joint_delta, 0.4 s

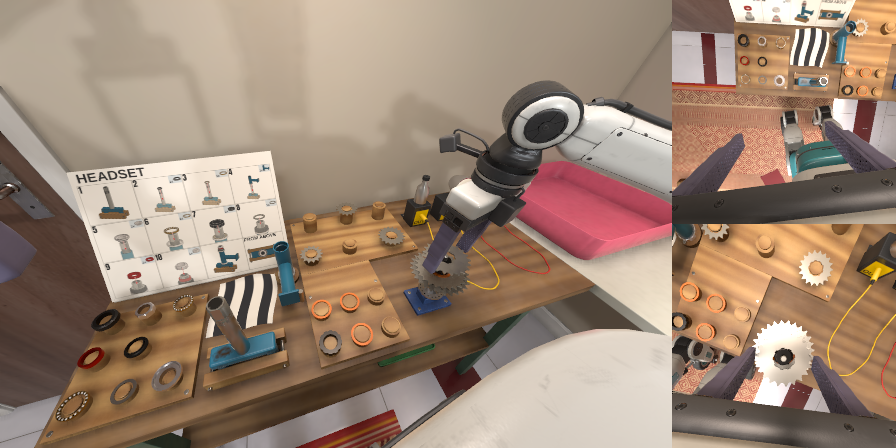R joints 127 92 -107 132 99 -101 38, 313 -372 147, 10 0 -99, 6 -100 1, 89. L joints 153 36 -104 101 -36 105 -114, 304 154 385, 0 0 -100, 0 -100 0, 128. Torso joints 307. Base. Camera 146 -39 474, 68 -35 -64, -46 -89 0

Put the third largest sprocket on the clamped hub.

R494501497502494507500492 B500500500
